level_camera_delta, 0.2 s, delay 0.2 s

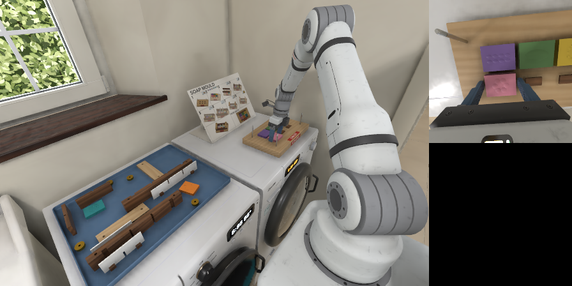R 268 523 841, -7 100 6, 68 1 73, 74. Base. Camera 1424, -4 54 84, 100 7 0

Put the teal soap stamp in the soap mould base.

R500479500 B500500500
